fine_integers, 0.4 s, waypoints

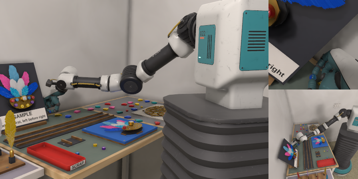R 515 -648 29, 0 0 -100, 68 -74 1, 3, tips 18 34 106, 18 58 108, 6 45 65, -10 41 58, -22 41 52. Base. Camera 499 686 391, -29 -94 -18, -96 28 4
51476,-64848,2892,29215,11405,7,285,1790,3372,10601,1829,5830,10783,626,4483,6485,-1010,4129,5795,-2169,4098,5230,0,0,0

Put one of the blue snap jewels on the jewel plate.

51375,-64849,6962,29227,11407,-29,51,1794,3666,10466,1910,5499,10620,624,4433,6524,-1043,4097,5831,-2145,4094,5181,3,13,1
